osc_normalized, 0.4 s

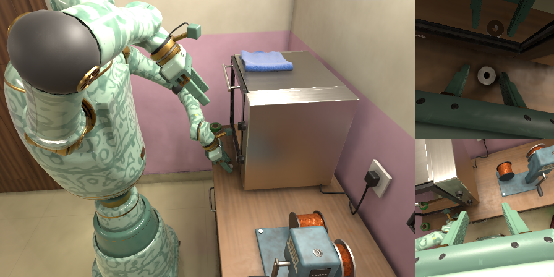R 377 -135 1258, 59 -1 -81, -2 -100 0, 61. L 467 77 817, 52 0 -86, -1 -100 -1, 55. Camera 371 -726 1557, 1 80 -60, 100 -5 -4

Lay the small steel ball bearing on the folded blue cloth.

[0.000, 0.000, 0.000, 0.000, 0.000, 0.000, -0.10, 0.003, -0.001, 0.002, 0.000, 0.000, 0.000, 0.70]
